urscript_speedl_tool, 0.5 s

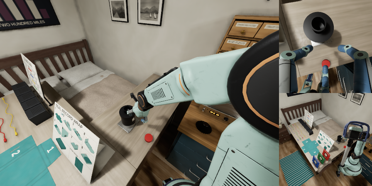R -9 515 385, -19 92 36, 97 13 19, 76, tips 0 -46 147, 40 23 147, -40 23 147. Base. Camera 719, 0 66 75, 100 0 0

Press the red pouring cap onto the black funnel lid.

speedl(in_tool([-0.150, 0.103, 0.104, -0.17, -0.47, 0.06]), a=5)
rq_move(118)
set_thumb([0.000, 0.000, 0.000])
set_index([0.000, 0.000, 0.000])
set_middle([0.000, 0.000, 0.000])
set_base([0.000, 0.000, 0.000])
